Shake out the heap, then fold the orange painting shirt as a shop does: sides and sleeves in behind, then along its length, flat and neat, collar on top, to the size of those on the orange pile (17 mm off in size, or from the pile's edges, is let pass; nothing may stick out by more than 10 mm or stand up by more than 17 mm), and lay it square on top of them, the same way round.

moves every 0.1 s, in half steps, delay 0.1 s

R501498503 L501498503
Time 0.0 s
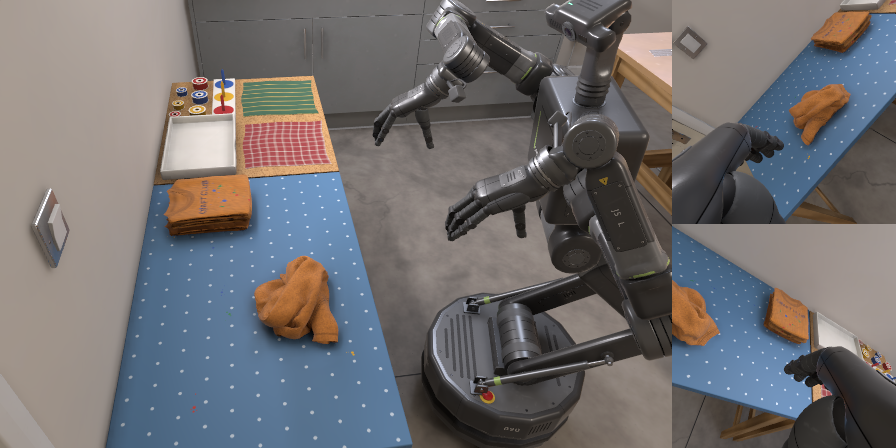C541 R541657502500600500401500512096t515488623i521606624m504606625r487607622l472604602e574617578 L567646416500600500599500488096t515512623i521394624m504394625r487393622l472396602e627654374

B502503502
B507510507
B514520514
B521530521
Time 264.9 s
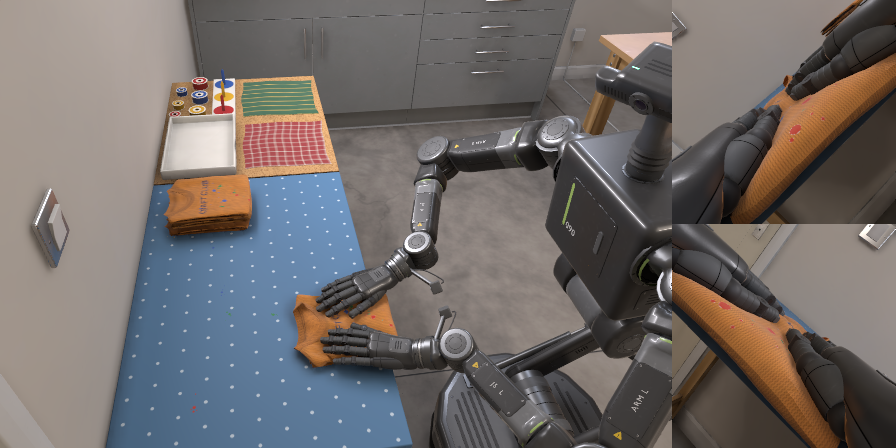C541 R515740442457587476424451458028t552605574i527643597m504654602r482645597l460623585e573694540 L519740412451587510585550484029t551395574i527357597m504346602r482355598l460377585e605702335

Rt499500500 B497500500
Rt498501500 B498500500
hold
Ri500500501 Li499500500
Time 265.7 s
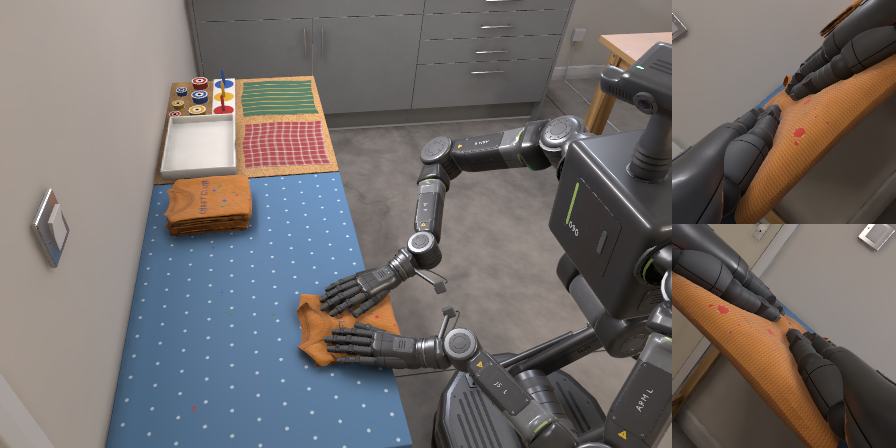C541 R517740442457587476424451458028t552605574i527643597m504654602r482645597l460623585e575694540 L521740412451587510585550484028t551395573i526357597m504346602r482355598l460377585e606702336

Rt500499500 Lt500500501
hold
Rt499500500
Rt498501500 Li501500500
Ri501500500
R500492500 L500492500
R500478500t500500501 L500478500t500501501
R500464500t501499500 L500464500
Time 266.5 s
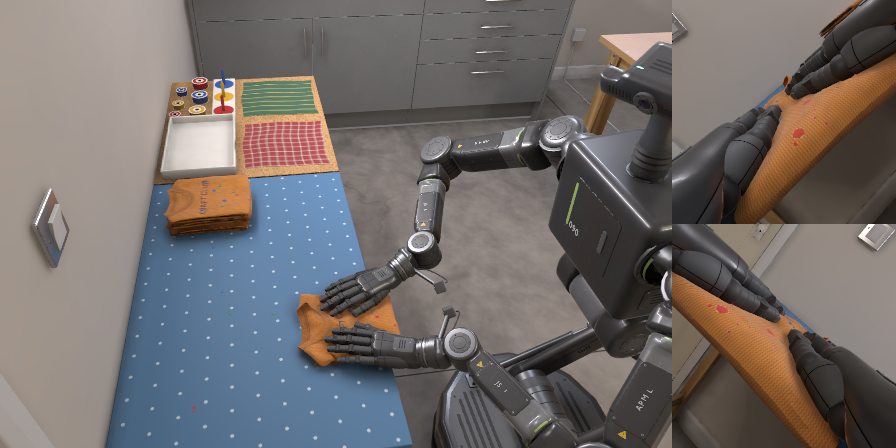C541 R517740442457587476424451458028t550606574i527643597m504654602r482645597l460623585e575694540 L521739412451587510585550484029t551395574i527356597m504346602r482355598l460377585e606702336

R503458499t503499500 L503458499t501500501
R506458501499500502500t505499500i499500500 L507458499t503500500
R512462503498500504500t503500500 L513464499500500504500t504500499i499500500
R524466506496502509500t503499500 L527468499502498510500
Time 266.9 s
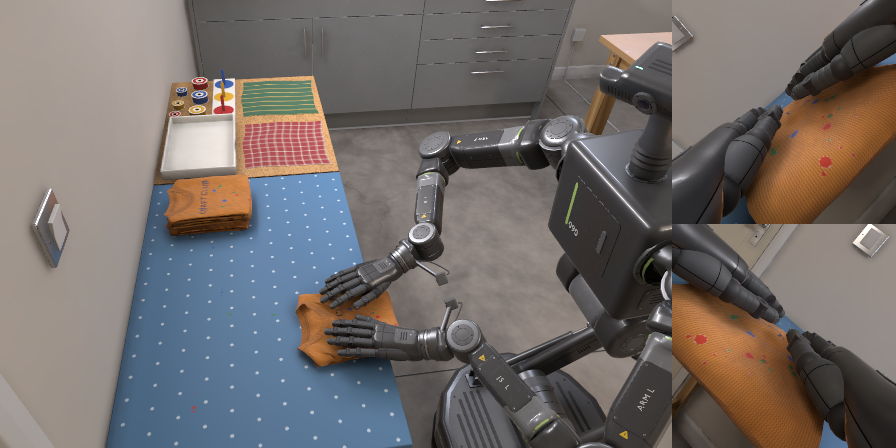C541 R517732442457587476424451458029t552605574i527643597m504654602r482645597l460623585e574691541 L521732412451587510585550484029t553395575i527356597m504346602r482355598l460377585e605699334

R541472512492504514500e523508521 L545474498503496517500t500500499e529510484
R556478516489504519500t502499500e535518524 L560478498504496521500t499500500
R564484518489504524500t501500500e545526527 L571484499503496523500t501501500
R565492516489504524500e547530521 L571492499504496526500t501501500
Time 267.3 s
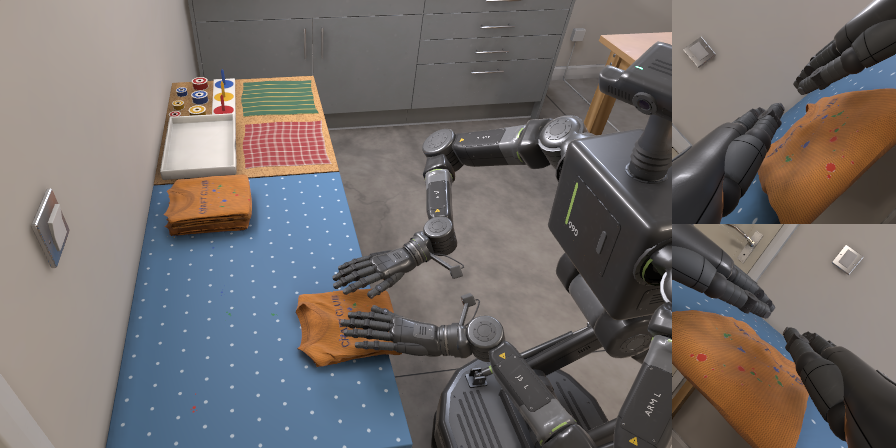C541 R524726445448581473428442462030t555604574i527643597m504654602r482645597l460623585e578692546 L529726412442581510580559487029t554395574i526356597m504346602r482355598l460377585e611701331

R561498516488504521500e546528519 L564498500504498526500
R557502515488502521500e543526517 L558502502503498523500
R553502513491502520500t501500500 L554502502504498521500
R552502512491500520500 L554504502504498520500t500499500
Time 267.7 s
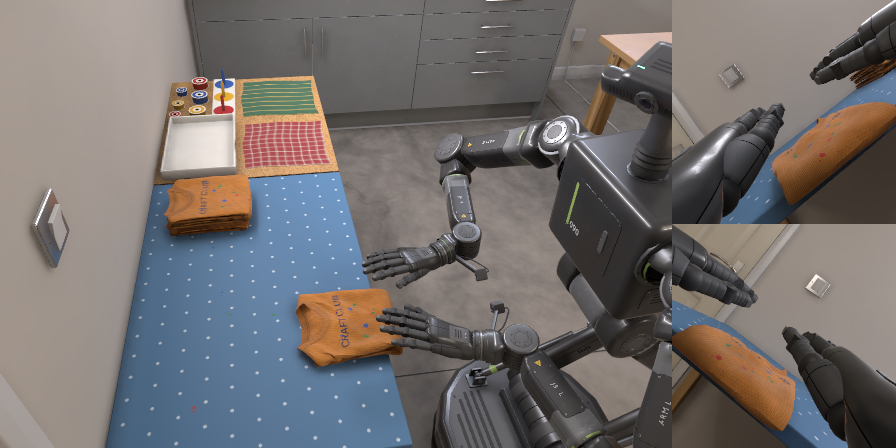C541 R537724448435569468438428469030t556604574i527643597m504654602r482645597l460623585e588698550 L542724412428569511568573490030t555396574i526356597m504346602r482355598l460377585e622707330

R547502512492500518500 L549504502503500519500
R543504511493500516500 L545502503503500519500
R538502508493502515500t498501500 L539502502502500516500
R528502506495500511500 L528502501501500512500t501501500
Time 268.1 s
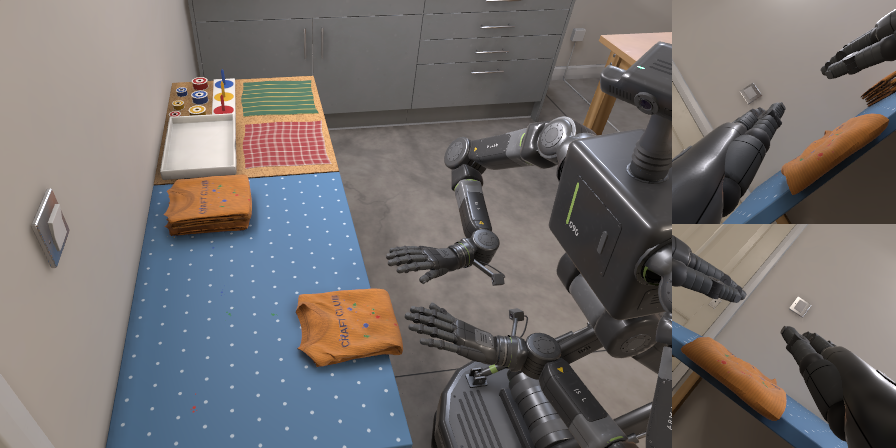C541 R547724451426557464449418474030t557603574i527643597m504654602r482645597l460623585e596702552 L553724413419557512557582492029t556396574i526356597m504346602r482355598l460377585e632710330

hold
Rt500499500 Lt500500501
Rt501499500 L498500499
Rt500499500
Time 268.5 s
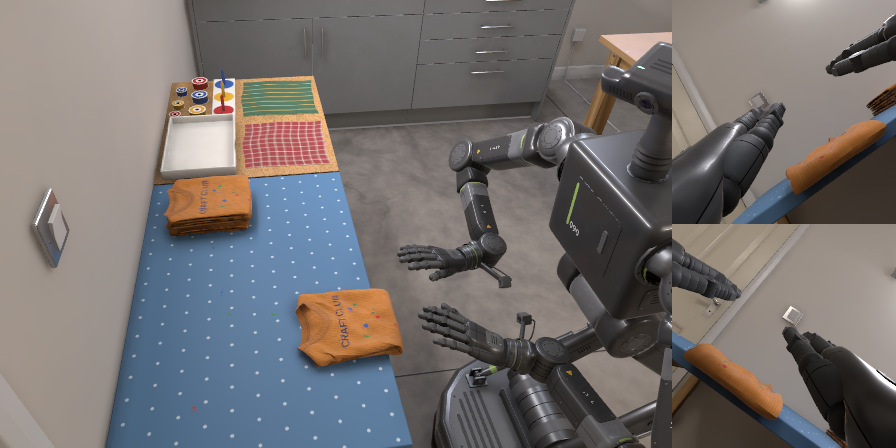C541 R550725452424553463453415476029t555604574i527643597m504654602r482645597l460623585e598703553 L556725413416553512552585492030t556396574i526356597m504346602r482355598l460377585e634711330

Rt500501500
hold
R498500499 L498500499
hold
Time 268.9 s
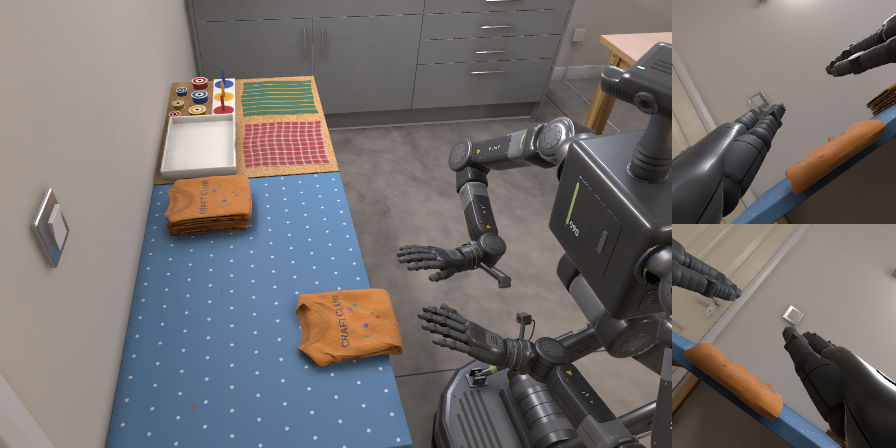C541 R550725452424553463453415476030t556604574i527643597m504654602r482645597l460623585e598703553 L556725413416553512552585492030t555396575i526356597m504346602r482355598l460377585e634711330

L498500499
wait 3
Lt509506503i500504505m500502502
Lt522530518i498510511m500510509r501505505l501501501
Lt516560537i496525521m500524518r502515513l503504505
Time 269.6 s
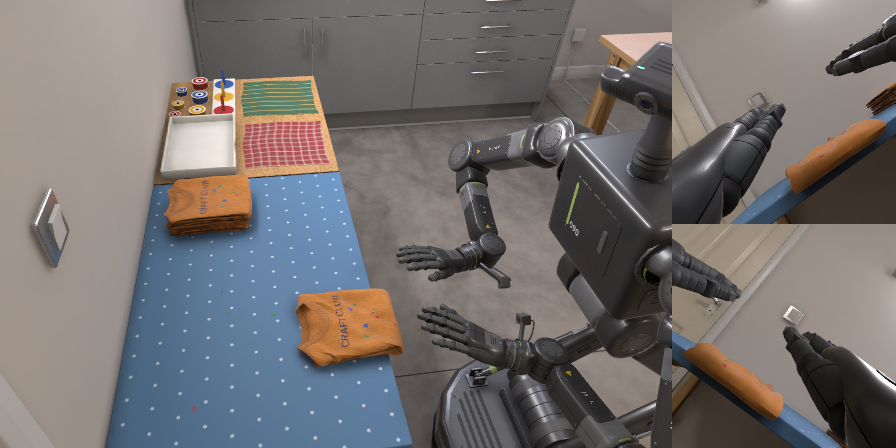C541 R550725451424553463453415476029t555604574i527643597m504654602r482645597l460623585e598703553 L556725413416553512552585492030t557397575i526357597m504347602r482355598l460377585e634711330

Lt485584545i495532522m500537519r504522517l507510511
Lt447588533m500534514r504527517l509512513
Lt444561515i498515507r503522511l509514512
Lt466530502i500506503m500511502r501516507l505509507
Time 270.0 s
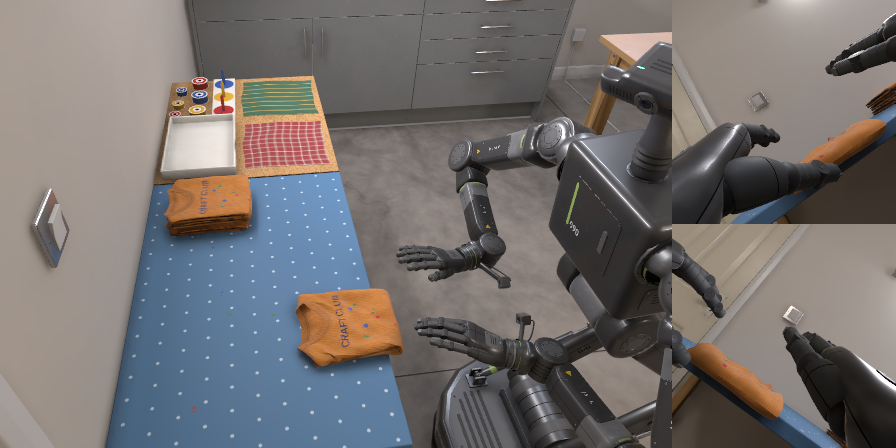C541 R550725451424553463453415476029t555604574i527643597m504654602r482645597l460623585e598703553 L556725413416553512552585492078t555478623i522388621m504383623r486377615l466386595e634711330

Lt487514497i500503501
Lt494506498l501502502
Rt507495503i500497504m500499502 Lt495504498
Rt522473517i498487514m500490510r501496505l500499501
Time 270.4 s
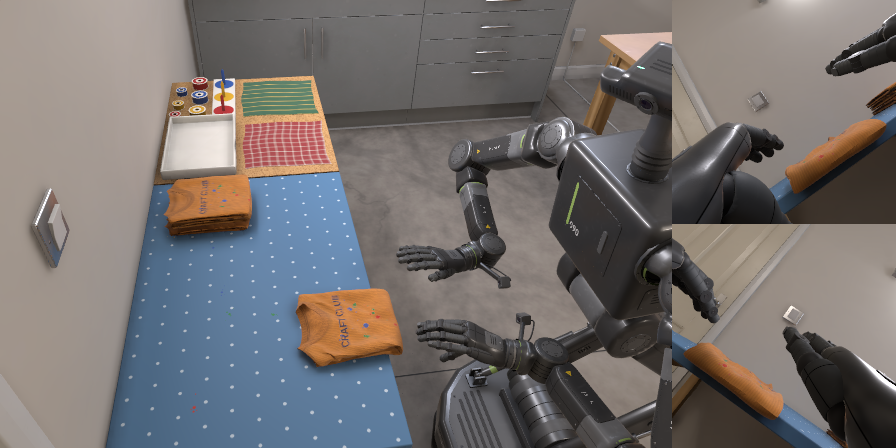C541 R550725451424553463453415476029t555604574i527643597m504654602r482645597l460623585e598703553 L556725413416553512552585492096t519511624i521394624m504393625r487393622l471395602e634711330

Rt518443535i496477520m500478517r502489511l503495506
Rt490417546i495469522m500463520r504475519l506493508 Lt499501500
Rt444408534i497478513m500464513r504469519l509487513
Rt444434517i498485508m500475507r503480511l509486512
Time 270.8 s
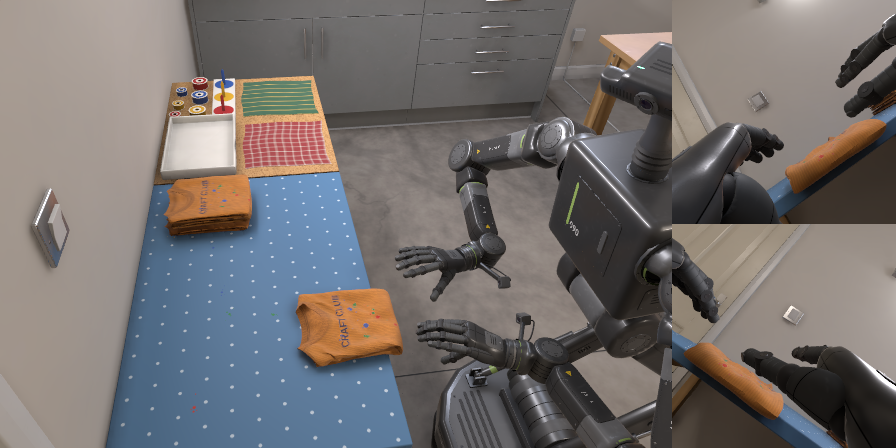C541 R550725451424553463453415476057t575554607i523621617m504632619r484633608l463619590e598703553 L556725413416553512552585492096t515512623i521394624m504394625r487393622l472395602e634711330

Rt464467502r501485506l506490508
Rt489486497l503494504
Rt493495498r500495502
hold
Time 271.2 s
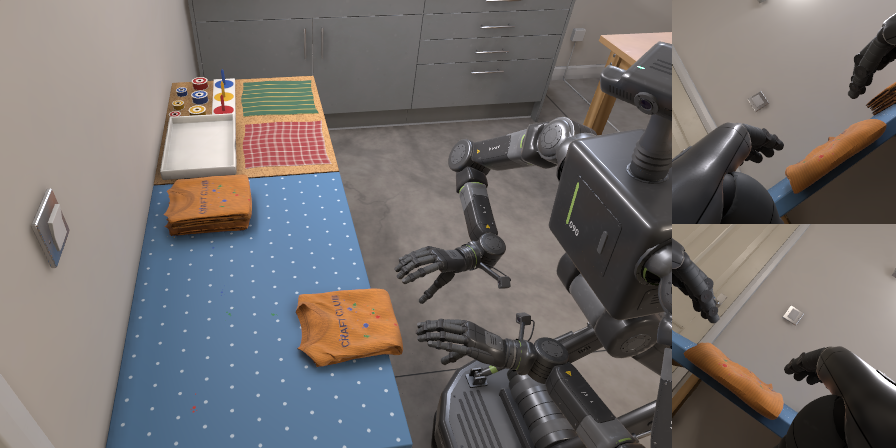C541 R550725451424553463453415476096t521491624i521606624m504607626r487609621l471605602e598703553 L556725413416553512552585492096t515513623i521394624m504394625r487393622l472395602e634711330

hold
hold
Rl500499501
hold
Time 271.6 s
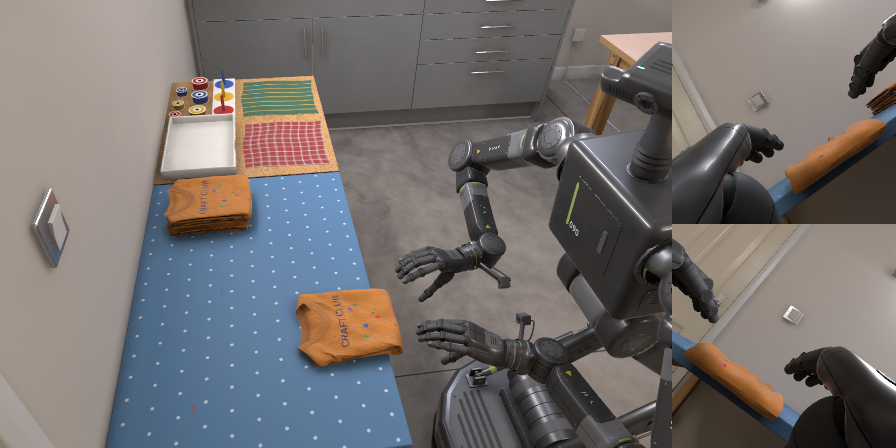C541 R550725451424553463453415476096t515488623i521606624m504607626r487607622l472604602e598703553 L556725413416553512552585492096t515513623i521394624m504394625r487393622l472395602e634711330

Rl499500500
Rl500501500
hold
hold
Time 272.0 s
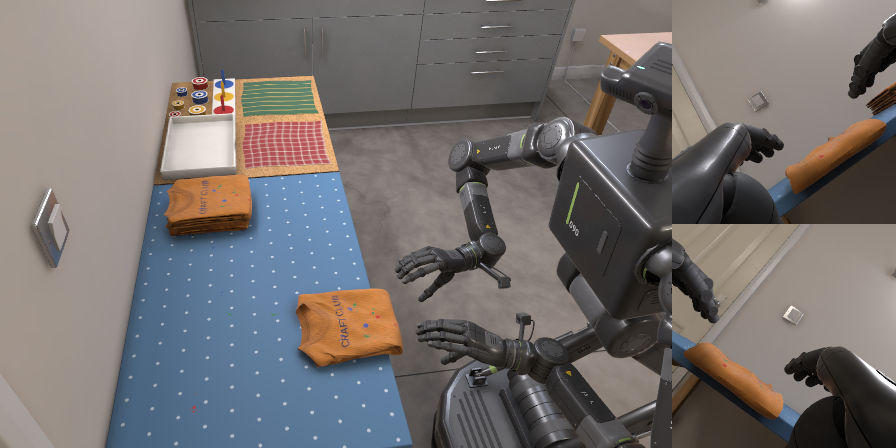C541 R550725451424553463453415476096t515488623i521606624m504607626r487607622l472604603e598703553 L556725413416553512552585492096t515513623i521394624m504394625r487393622l472395602e634711330

hold
hold
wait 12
R498500499498500505500t500502501i500498501m500498500r500498500l500499501 L498500499501500507500t500498501i500502501m500502500r500502500l500501501
R498502499492498512500t500504502i500496502m500495500r500495500l500497502 L497502501503502512500t500496501i500504501m500505500r500505500l500503502
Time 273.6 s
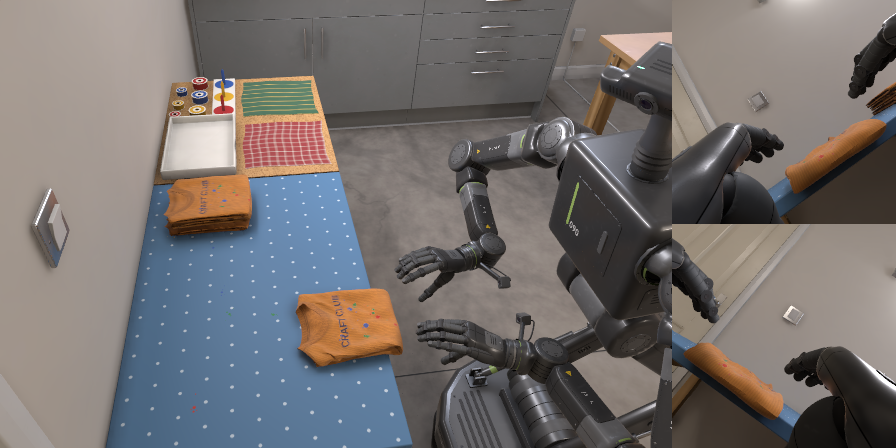C541 R550725451424553463453415476096t515488623i521606624m504607626r487607622l472605602e598703553 L556725413416552512552585492096t515513623i521394624m504394625r487393622l472395602e634711330

R498504499491496516500 L498504504503504517500m500504500
R498504499490496517500t500506501i500494501m500499500r500499500l500499501 L497504503503504519500t500498501i500505501r500501500l500501501
R495504498490496517500m500496499r500496500l500497502 L495504502504504520500t500496501i500502500r500504500l500503502
R493504497490496517500t500508502i500498501m500498500r500495500l500496502 L492504503504504521500t500491502i500505501m500502500r500507500l500505503e488504508
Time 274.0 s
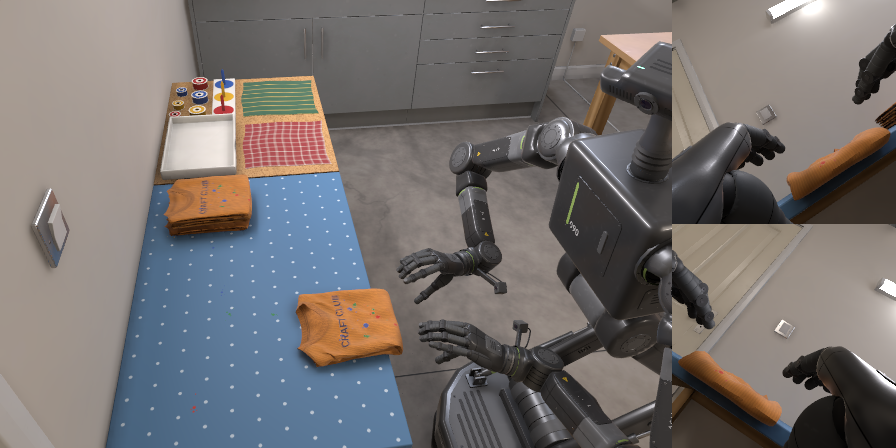C541 R549725451419541458464409481093t515494624i521599626m504603626r487603622l472602604e599705552 L555725413410541515540591493096t515509624i521400625m504398625r487397622l472399604e635712331

R491504496491498520500t500502500i500500499m500499500r500499500l500498501 L489504504504504521500t500498500i500502500r500501500l500502501
R489504495491498520500t500504499i500497499m500495500r500496500l500498501e488510482 L488502503504504521500t500495500i500505500m500508500r500503500l501504502
R487504494490496517500t500501499i500497499r500496500 L488504503504504520500t500494499m500505500r500504500l500504502
R487502494490496517500t500502500i500496500m500493500r500493500l500496502 L485504504504502520500t500493499i500504500m500507500r500507500l500505502
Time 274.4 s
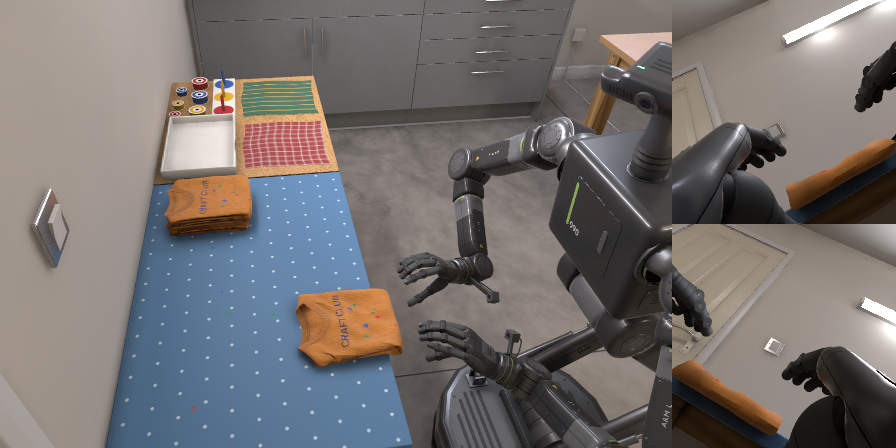C541 R547726450415526453477403487083t515499625i521596625m504598625r487598622l472598605e598707549 L553725414405526519525597495084t515502626i521405626m504403625r487402622l472404607e632713333

R485502493490498517500t500505500i500494500m499495500l501493503 L481504503504502520500t500495499i500505500m500505500r500504500
R482502492491498516500i500494500m499495500r500496500l501495502 L479502504505502518500i500505500m500505500r500504500l500504501
R479504488492498514500i500495500m500495500r500496500l500496502 L477502503503502517500t500497500i500504500m500505500r500504500
R477502488492498514500t500504500i500495500m500495500r500496500l500496501 L476502505504502515500t500496500i500501500m500501500r500506500l500503501
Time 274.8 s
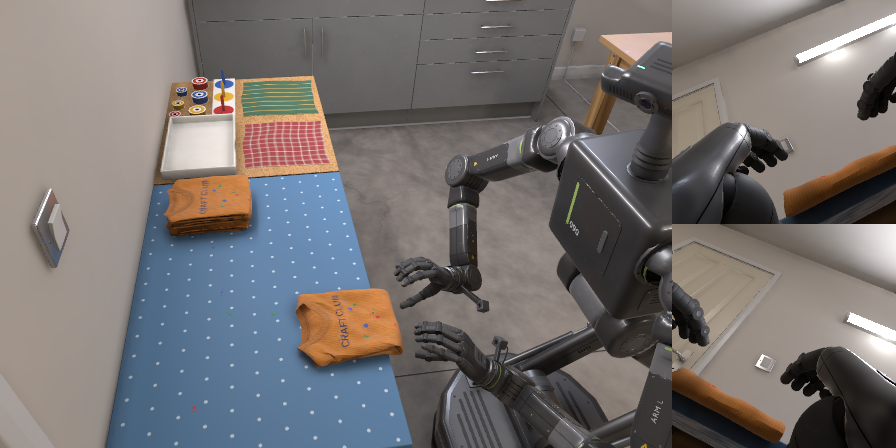C541 R543726448414512450490401494072t515504625i521590625m504591625r487592622l473592608e595710544 L549726415403512521512599498072t515496624i521410625m504409625r487408622l472410609e629716337

R477500488495498511500t500504500m500495500r500495500 L474502504503502512500t501484500i500507500m500504500
R477500488497500507500t500509500i500495500m500498500 L474500504501502507500t500497500i500503500m500504500
R478500490498500504500t500501500i500499500m500498500r500499500 L474498504500500504500t501489500i500507500m500505500
R478500490t500507500i500496500m500497500r500499500 L477498503t500506500i500499500m500502500
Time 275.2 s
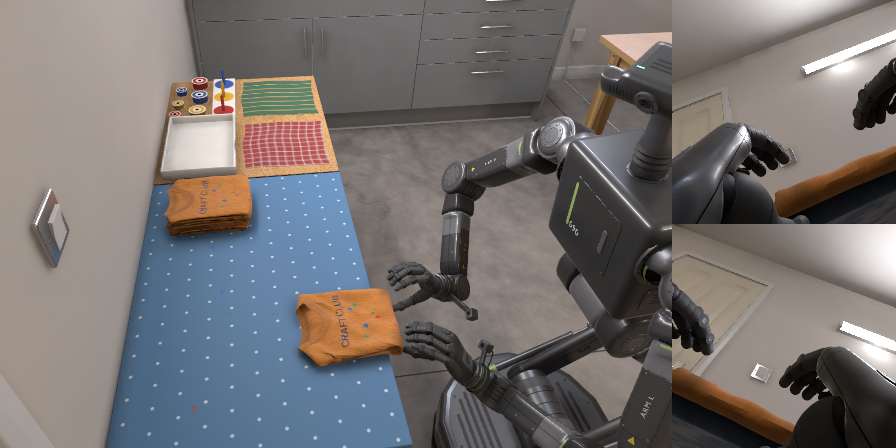C541 R539726446414504449497400498061t515510625i521585625m504587625r487587622l473588609e593712539 L543726416403504523504600499058t515487625i521415625m504413625r487413622l472412609e624717341

R479498493t500498500i500501500m500499500 L479498502i500499500
R482498492 L480498500
R483498494 L482500501
R485498495 L484500502
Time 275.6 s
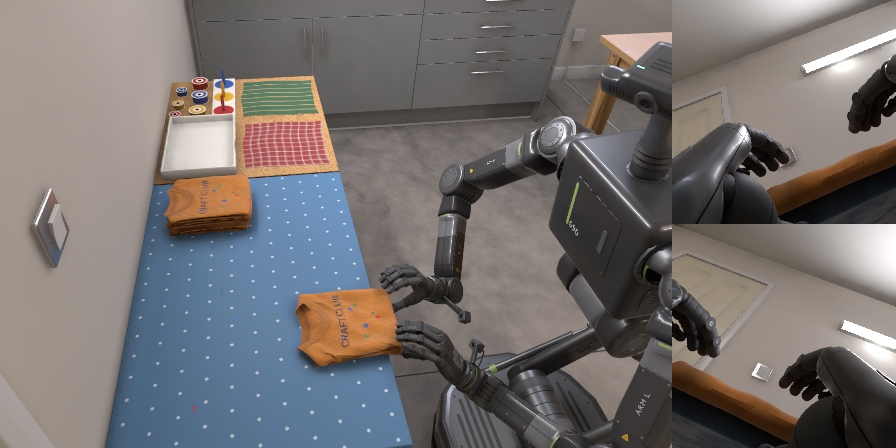C541 R534726444414503449497400498061t515509625i521585625m504585625r487586622l473588609e591712536 L538726416403503522503600499062t515491625i521415625m504415625r487413622l472412609e621717343

R486498496 L487498501
R489498495 L487498499
R493498497
hold
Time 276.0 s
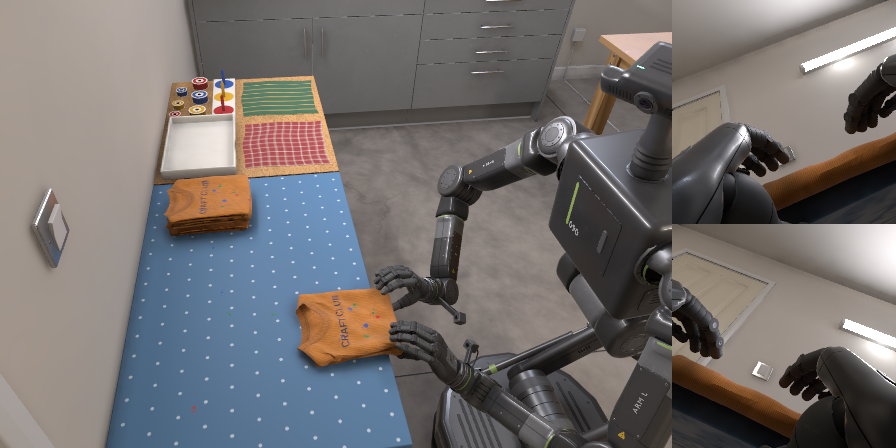C541 R531726443414503449497400498062t515509625i521585625m504585625r487586622l473588609e589713535 L535726416403503522503600499062t515492625i521415625m504415625r487413622l472412609e620717344

hold
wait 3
R504498500 L502498501
hold
hold
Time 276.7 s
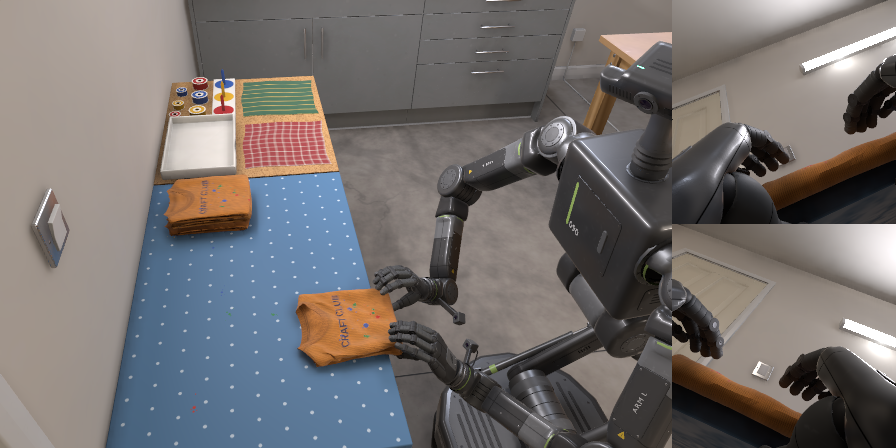C541 R531726443414504449497400498062t515509625i521585625m504585625r487586622l473588609e589713535 L535726416403503522503600499062t515492625i521415625m504415625r487413622l472412609e620717344

hold
Rt500502500i500497500m500498500r500497500l500497500 Lt500498500i500502500m500502500r500502500l500502500
Rt500505500m500499500 Li500501500m500501500r500503500l500503500
Rt500502500i500498500m500498500r500498500 Lt500491500i500505500m500503500
Rt500505500i500497500m500498500r500499500 Lt500499500i500501500m500501500
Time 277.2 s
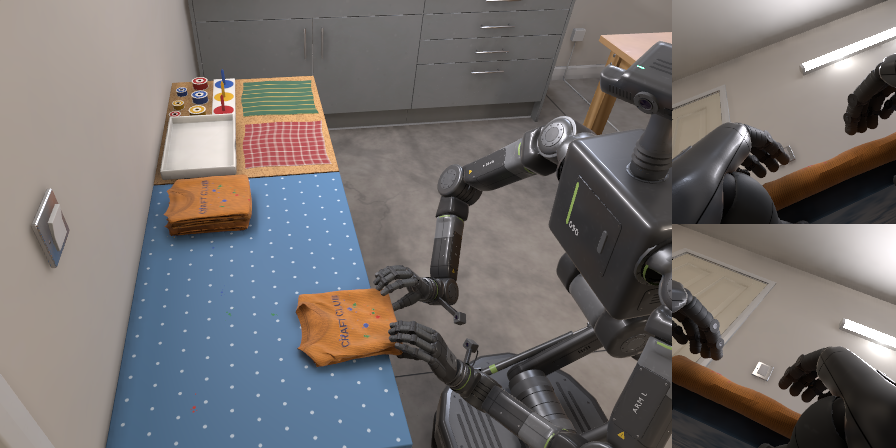C541 R531726443414504449497400498057t515511625i521583625m504584625r487584622l473585609e589713535 L535726416403503522503600499060t515490625i521416625m504416625r487415622l472414609e620717344

Rt500501500m500497500r500497500l500498500 Lt500494500i500504500m500503500r500503500l500502500
Rt500502500m500499500 Lt500501500i500501500r500502500
Rt500508499i500495500m500498500r500496500l500496500 Lt500496500i500502500m500501500r500505500l500504500
R500498500t500502500i500497500m500496500 Lt500490499i500506500m500503500
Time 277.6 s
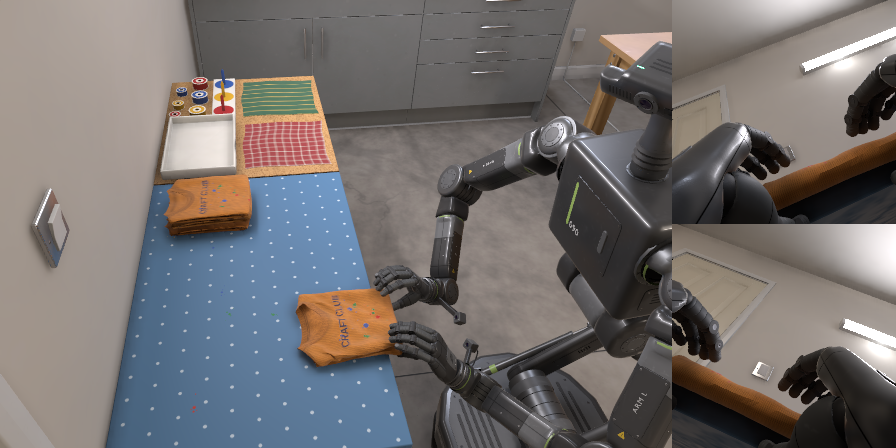C541 R531726443414504449497400498053t515514625i521581625m504582625r488581622l473583609e589713535 L535726416403503522503600499052t515486625i521419626m504419625r487418622l472417609e620717344

Rt500506500i500496500m500497500 Lt500500499i500501500m499500500
Rt499498500i500501500m500497500 Lt500493499i500505500m500504500
Rt500501500i500498500m500498500r500497500l500497500 Lt500502500i500502500r500503500l500502500
Rt500501500m500499500 Lt500499500i500502500m500501500
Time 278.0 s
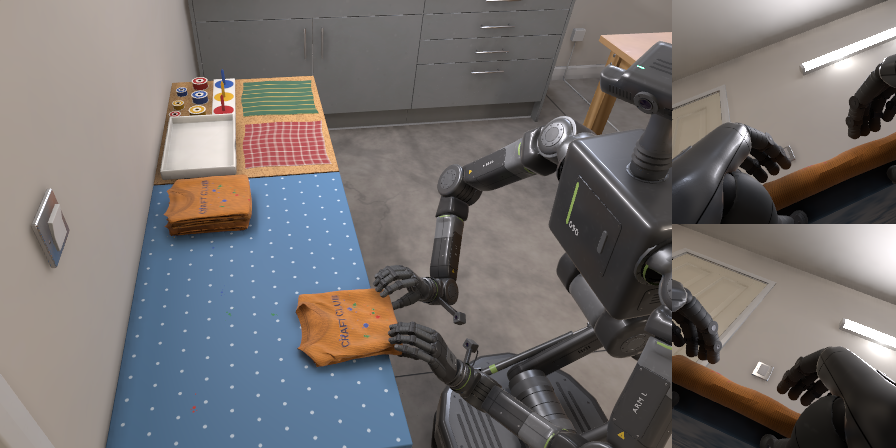C541 R531726443414504449497400498045t515518624i521577625m504579625r488579622l472581609e589713535 L535726416403503522503600499044t515480624i521423626m504421625r487421622l472419609e620717344

Rt500508499i500495500m500498500r500495500l500496500 Lt500494499i500504499m500502499r500504500l500504500
R500500500t500502500i500497500m500496500 Lt500499500i500502500m500504500
Rt500505500i500497500m500497500l500498500 Lt500495500i500504500m500502500
Rt500498500i501500500 Lt500503501i500500501
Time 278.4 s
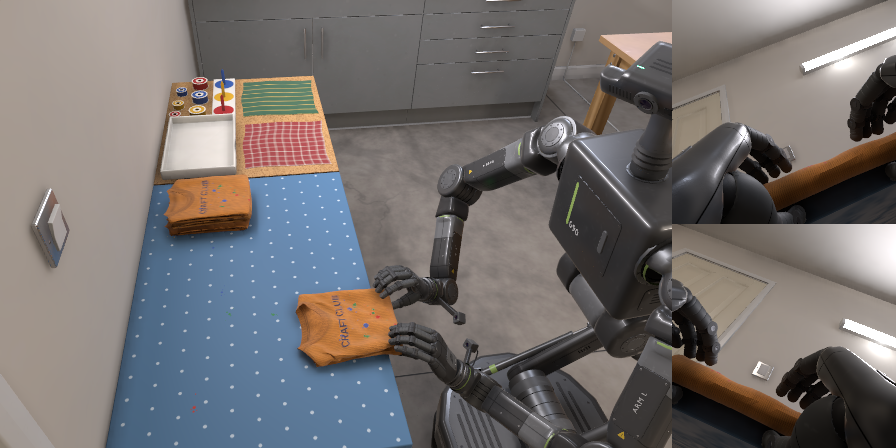C541 R531726443414504449497400498037t515522624i521573625m504575625r488574622l472577609e589713535 L535726416403503522503600499037t515477624i521427625m504424625r487425622l472423609e620717344

Rt500502500i500498500r500496500l500496500 Lt500500501i500501500m499500500r500503500l500503500
Rt500508498i500495499m500497499r500494500l500494500 Lt500493499i500504499m500503500r500506500l500506500
Rt499500500i500499500m500499500r500498500l500498500 Lt500499500i500502500m500505500r500502500l500502500
Rt500506499i500497500m500497500r500497500l500497500 Lt500494499i500504500m500501500r500504500l501504500
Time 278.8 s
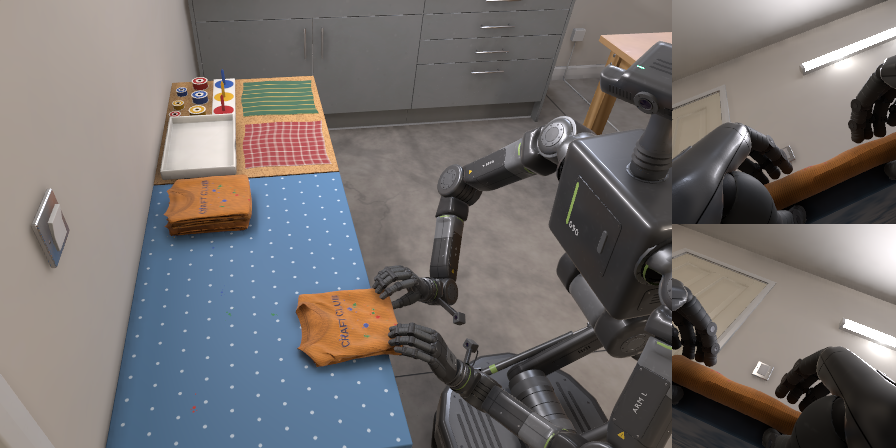C541 R531726443414504449497400498031t515526623i521570625m504573625r488570622l472572609e589713535 L535726416403503522503600499032t515475624i521430625m504426625r487429622l472427609e620717344

Rt500498501i500500501m500499500r500499500l500499500 Lt500501500i500501500m500502500r500501500l501501500
Rt500498501i500501500m500501500r500497500l500497500 Lt500499500r500504500l500504500
Rt500504500i500497500m500498500r500497500l500497500 Lt500492499i500504499m500504500r500504500l500504500
Rt500499500i500499500r500501500l500501500 Lt501485496i500508498m500505499
Rt500503500i500498500m500499500r500499500l500499500 Lt501484495i500509498m500505499
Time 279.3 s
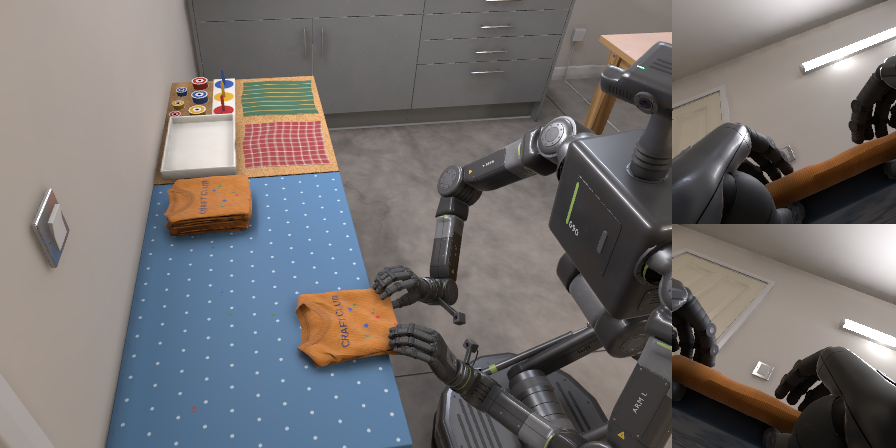C541 R531726443414504449497400498031t515525624i521570625m504573625r488567622l472570609e589713535 L535726416403503522503600499027t515472624i521432625m504429625r487433622l472431610e620717344

Rt501509498i500495499m500498500r500498500l500498500 Lt501492498i500506499m500504499r500503500l500503500
Rt501516496i500492498m500497499 Lt500498500
Rt502517495i500490498m500495499r500497500l500497500 Lr500503500l500503500
Rt501513496i500493498m500495499r500498500l501497500 Lt500496499i500503499m500502500r500503499l500503500
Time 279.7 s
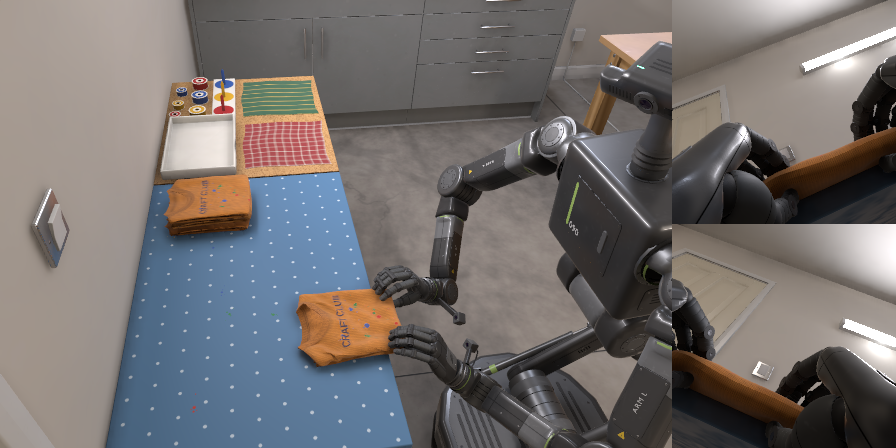C541 R531726443414504449497400498017t516534623i521564624m504569625r488566622l472568609e589713535 L535726416403503522503600499010t516461621i521439624m504434624r487436622l472434610e620717344

Ri500494498m500496499r500497500 Lt501492498i500506499m500503500
Rt501508497i499494498m500497499l500497500 Lt501491497m500503500
Ri499493499r500497500l500498500 Lt501491497i500507498m500504499r500502500l500501500
Rm500498500 Lt500490497i499508498m500504499r500503500l500502500
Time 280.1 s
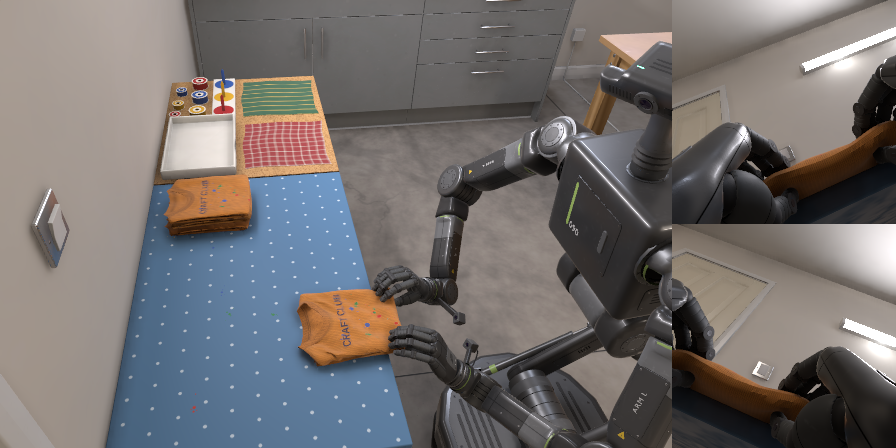C541 R531726443414504449497400498007t516541621i521561624m504564624r488563622l472564609e589713535 L535726416403503522503600499006t516459621i521440624m504437624r487438621l472437610e620717344

Rt501508497i500493498m500498500l500499500
Rt501509497i500492498m500497500r500498500l500498500 Ll500502500
Rt501510497 Lt501489496i500509497m500504499r500503500l500502500
R500500500 Li500510497
Rt501511496i500491497m500497499r500498499l500498500
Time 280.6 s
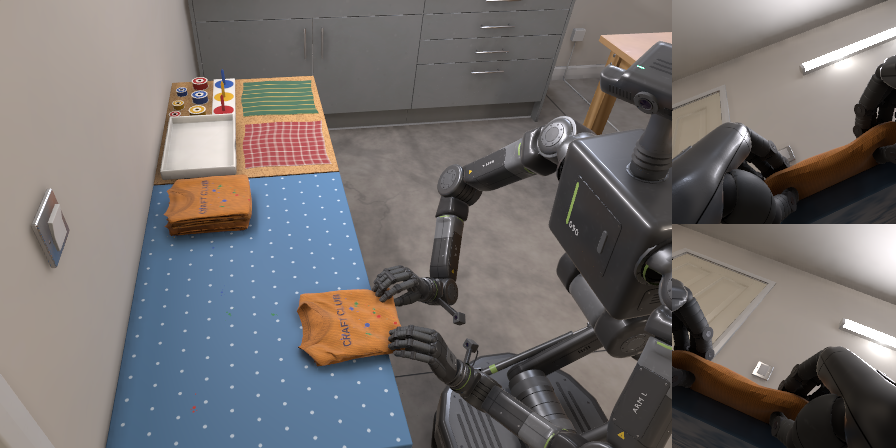C541 R531726443414504449497400498006t516541622i521561625m504563624r488560622l472562609e589713535 L535726416403503522503600499005t516459622i521440625m504439624r487441622l472440610e620717344

R500498500500498500500r500497499 Ll501501500
Lt501488495
R500498500500500500500i499490497 Lm501504499r500502500
hold
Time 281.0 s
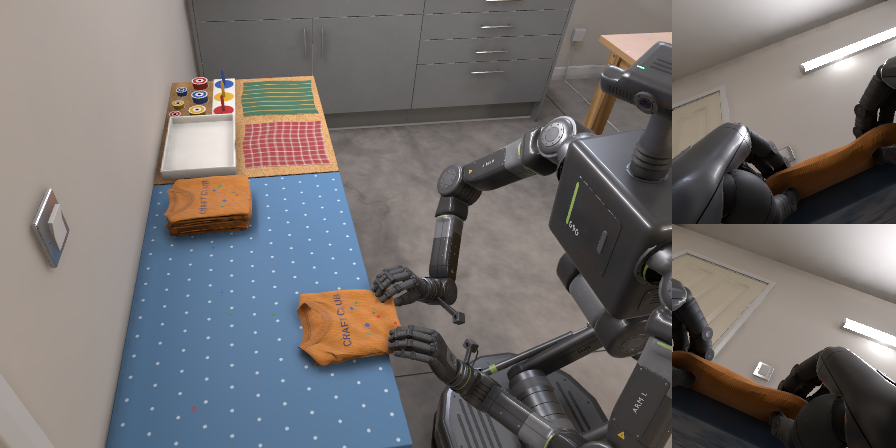C541 R531726443414504448497400498005t516541622i521561625m504562624r487559622l472560609e589712535 L535726416403503522503600499004t516459622i521440625m504439624r487442622l473441610e620717344

Li500510497l500501500
Rt501512496m500497500
R502494501501500498500 L500496500502500496500
R500488500501500494500l500499500 L500488500501500492500
R500480500501500487500t501513495i500489497m500496499r500498500l500498500 L500480500503500488500t500487495i499510496
R500476500502500486500 L500476500502502486500r500502499
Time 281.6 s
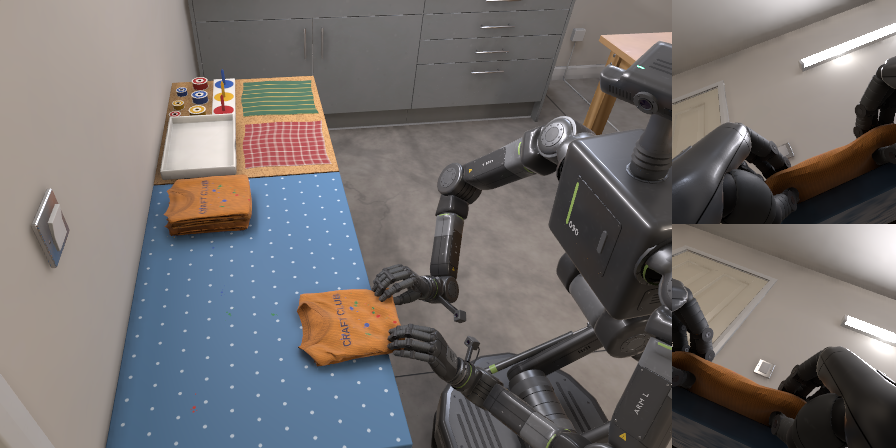C541 R531725443415507449494400498005t516541622i521561625m504561625r487558621l472559609e589712536 L535725416403507522507600500004t517459622i521440625m504440625r487443622l473442610e620717343

R502474501502500486500r500498500 L501474498502502486500
R500472500503500484500i499488496r500498500 L501472498503500484500i499510497
R500470500503500484500t501514494m501496498l500499500 L498472499503500484500
R500466500504500482500e495480520 L498468499502500481500
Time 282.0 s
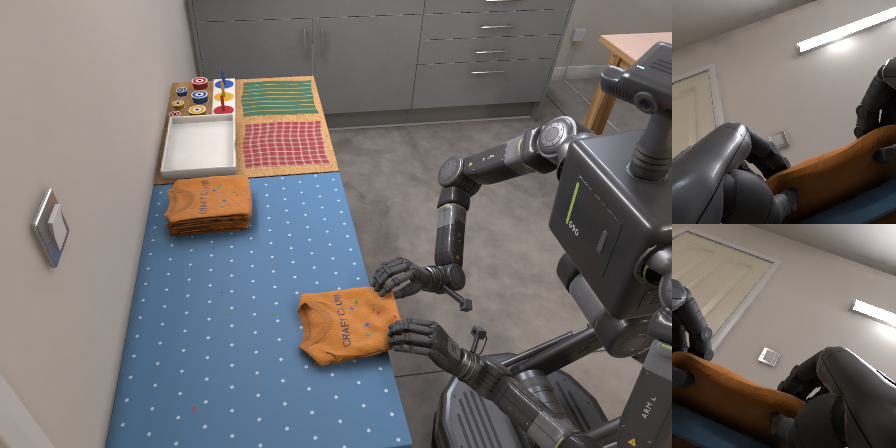C541 R531720443416518449482402496005t517541623i521560626m504561625r487557622l472558609e590709540 L535720416404518523519598502004t516459622i521440625m504440624r487444622l473442610e622715340

R500466500503500479500e494480519 L498466499502500481500m500504499l500501500
R498464499503500479500m500496499e494480517 L498464499503500479500
R496464498503500479500e495480515 L496464500504500477500i500511497
R494462499504500477500e492478514 L492462499504500477500i500511496
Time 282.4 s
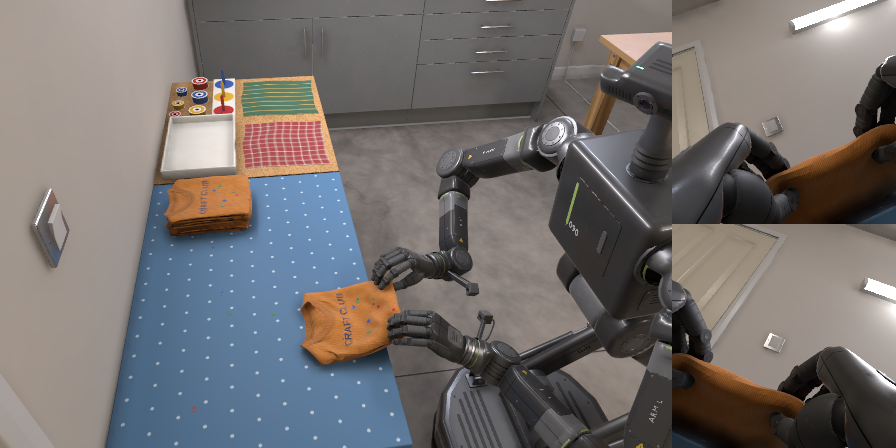C541 R530714443420531449468406494004t516541623i521560625m504560625r487556622l472557609e589705544 L534714416408531524533594504004t516459622i520441625m504440625r487444622l473443610e622713336

R492460499504500477500e486478511 L490460498504500477500t501486494m500504498e482480487
R489460500504500477500r500499500 L490460498504500477500r500502500l500501500e475476487
R487458499504500476500t501515494 L488458497504500477500
R486458498504500476500 L486458496504500477500
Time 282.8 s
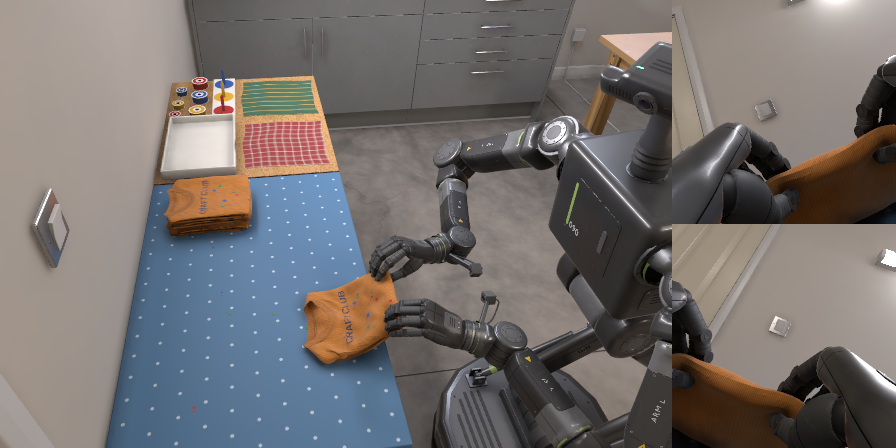C541 R528706443426546450452413491004t516540623i521560625m504560625r487556622l472557609e586700547 L532706416415546525549587507004t516460623i521441625m504441624r487445622l473444610e619709334

R486460498503500479500 L486460496504500477500
R484460497503500479500 L484458497504500477500
R484458497503500479500 L483458499503500479500
R482458496503500479500 L481458498502500481500
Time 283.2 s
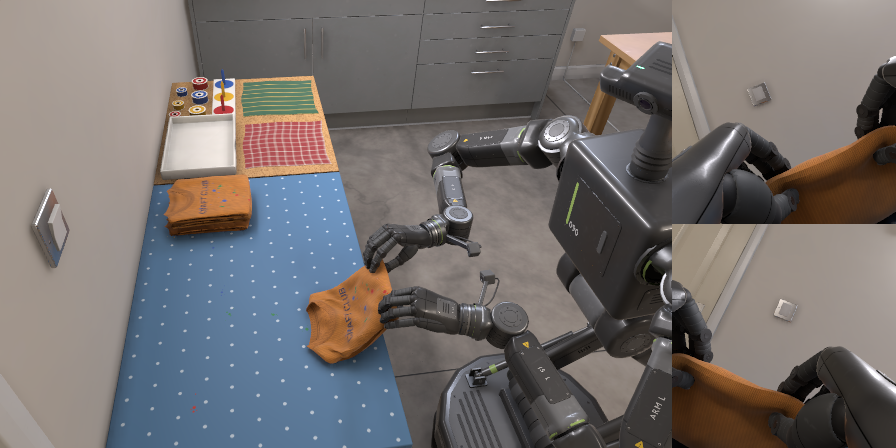C541 R525699442435558452439422489004t516540623i521560625m504560625r487556622l472557609e581694547 L529698415423558526562578509004t516460623i521441625m504441624r487445622l473444609e613703332

R481460498504500482500e467458496 L482460496502500481500
R481460498503500484500e468456494 L480460495504500482500e462458496
R479460497503500484500 L480462495503500484500
R477460496503500484500 L477460496502500486500
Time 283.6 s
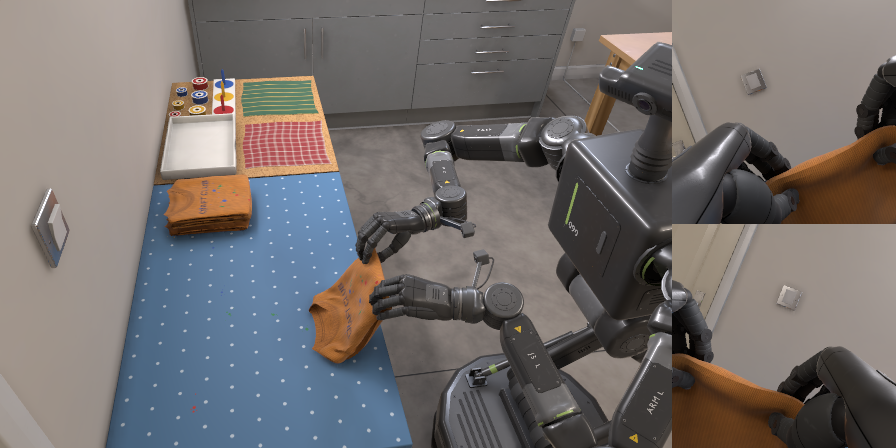C541 R521691442443567453429431487004t516540623i521559625m504560625r487556622l472557609e574686546 L525691415432568528572569510004t516460623i521441625m504441624r487445622l473444609e605696332

R477460496502500486500 L477462496502500486500
R477462496501500487500 L477460496502500486500
R477462496501500487500 L476462496501500487500
R477462496500500489500 L477462496500500489500
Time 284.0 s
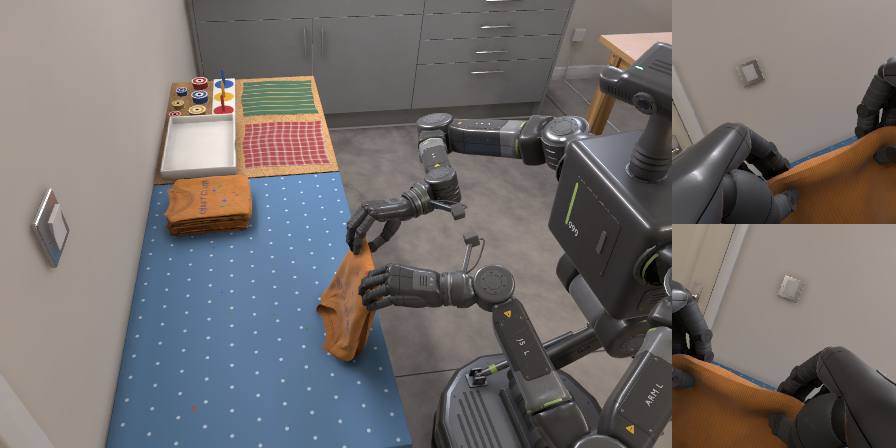C541 R516683441450574454422439486004t516540623i521559625m504560625r487556622l472557609e569678544 L520683414439574529579560511004t516460623i521442625m504441624r487445622l473444609e598688332

R478460495501500492500 L478462495501500492500
R479460497501500492500 L480462495501500492500e479464504
R481462498501500492500 L482462496501500492500
R482462496501500492500 L482462496501500494500
